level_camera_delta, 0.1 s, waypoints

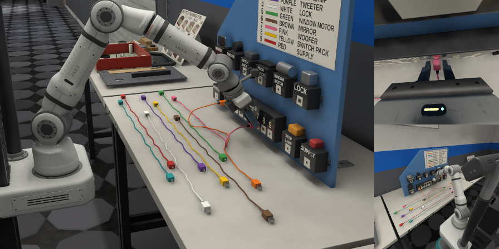R 210 529 1473, 50 85 15, 30 0 -95, 30. Base. Camera 604, 0 34 94, 100 1 0

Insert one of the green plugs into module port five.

R492483496500509500501 B500500500
